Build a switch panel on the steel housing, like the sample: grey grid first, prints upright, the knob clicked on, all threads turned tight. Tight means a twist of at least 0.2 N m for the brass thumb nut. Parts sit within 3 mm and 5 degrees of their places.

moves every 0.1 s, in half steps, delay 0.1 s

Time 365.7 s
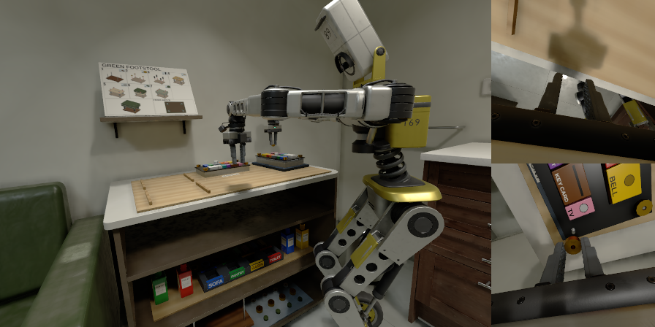C510 R545536619500600500409500458023e605490579 L490539473500600499580500560031e521486408

R499536497
R498532499
R500524500
R500518500
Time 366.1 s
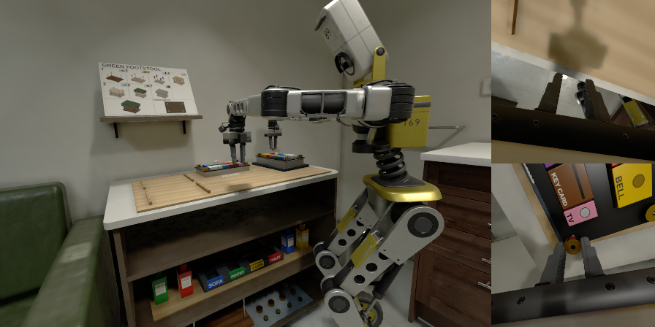C510 R545543619500600500409500458023e605492579 L490539473500600499580500560031e521486408

R500516500e499496502
R500512500
R500508500
hold
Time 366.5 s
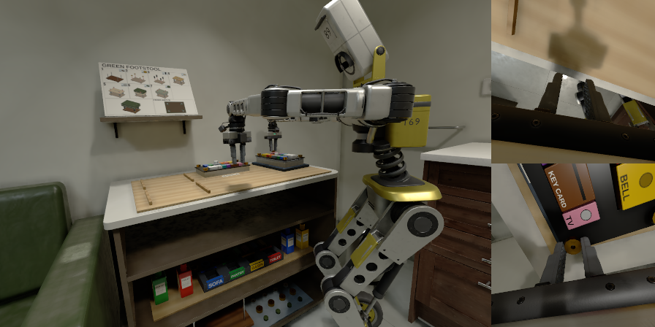C510 R545546619500600500409500458023e605492579 L490539473500600500580500560031e521486408

hold
R500502500498550499504
R500502500498598499500
R500502500500616500500
